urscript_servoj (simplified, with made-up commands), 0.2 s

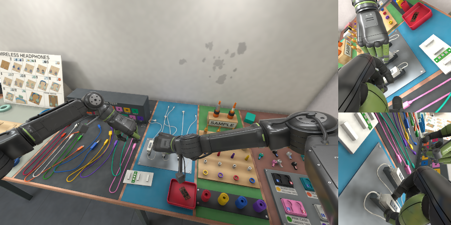R joints 82 26 -111 107 -154 40 -153, 490 17 36, 50 -8 -86, 21 98 3, 8, tips 15 30 124, 15 61 126, 7 45 62, -10 43 56, -22 41 50. L joints 69 44 -74 81 111 -73 -72, 496 164 78, 1 -4 -100, 20 98 -4, 14, tips 17 -26 106, 17 -68 107, 7 -43 74, -10 -40 66, -21 -39 59. Torso joints 430. Base. Camera 120 0 584, 74 -1 -67, -1 -100 0
right: servoj([1.4344, 0.4598, -1.9330, 1.8761, -2.6878, 0.6987, -2.6617])
right: rq_move(235)
right: set_thumb([0.015, 0.030, 0.124])
right: set_index([0.015, 0.061, 0.126])
right: set_middle([0.007, 0.045, 0.062])
right: set_ring([-0.010, 0.043, 0.056])
right: set_little([-0.022, 0.041, 0.050])
left: servoj([1.2075, 0.7624, -1.2922, 1.4150, 1.9433, -1.2810, -1.2634])
left: rq_move(217)
left: set_thumb([0.017, -0.026, 0.106])
left: set_index([0.017, -0.068, 0.107])
left: set_middle([0.007, -0.043, 0.074])
left: set_ring([-0.010, -0.040, 0.066])
left: set_little([-0.021, -0.039, 0.059])
set_torso([0.430])
set_base([0.000, 0.000, 0.0000])

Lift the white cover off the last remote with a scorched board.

right: servoj([1.4390, 0.4609, -1.9333, 1.8779, -2.6833, 0.6987, -2.6629])
right: rq_move(217)
right: set_thumb([0.015, 0.025, 0.124])
right: set_index([0.015, 0.067, 0.125])
right: set_middle([0.007, 0.045, 0.063])
right: set_ring([-0.010, 0.042, 0.056])
right: set_little([-0.021, 0.041, 0.051])
left: set_thumb([0.018, -0.026, 0.107])
left: set_middle([0.007, -0.043, 0.075])
left: set_ring([-0.010, -0.040, 0.065])
left: set_little([-0.021, -0.039, 0.058])
